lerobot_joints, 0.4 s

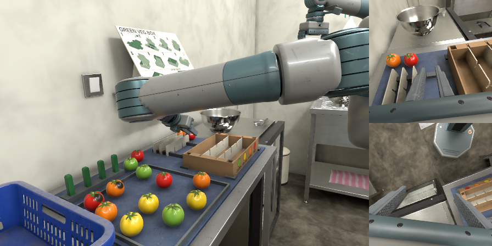R joints 123 49 -93 113 -61 102 -114, 490 -255 380, 0 0 -100, 0 100 0, 128. L joints 78 52 -94 87 -56 29 -50, 746 206 91, 42 -71 -57, -86 -51 0, 26. Torso joints 776. Base. Camera -189 709 405, 87 -43 -24, -46 -89 -5
{"right_j1.pos": 123.3, "right_j2.pos": 49.0, "right_j3.pos": -93.0, "right_j4.pos": 112.7, "right_j5.pos": -61.1, "right_j6.pos": 101.7, "right_j7.pos": -113.9, "right_grip.pos": 100, "left_j1.pos": 78.0, "left_j2.pos": 51.8, "left_j3.pos": -94.4, "left_j4.pos": 87.2, "left_j5.pos": -56.4, "left_j6.pos": 29.2, "left_j7.pos": -50.4, "left_grip.pos": 20, "t1.pos": 775.7, "forward.pos": 0.0, "left.pos": 0.0, "turn_left.pos": 0.0}

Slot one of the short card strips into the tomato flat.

{"right_j1.pos": 123.4, "right_j2.pos": 49.1, "right_j3.pos": -93.0, "right_j4.pos": 112.8, "right_j5.pos": -61.0, "right_j6.pos": 101.7, "right_j7.pos": -113.8, "right_grip.pos": 100, "left_j1.pos": 74.7, "left_j2.pos": 43.2, "left_j3.pos": -87.7, "left_j4.pos": 70.2, "left_j5.pos": -51.3, "left_j6.pos": 36.7, "left_j7.pos": -59.5, "left_grip.pos": 20, "t1.pos": 775.7, "forward.pos": 0.1, "left.pos": -0.1, "turn_left.pos": 0.0}
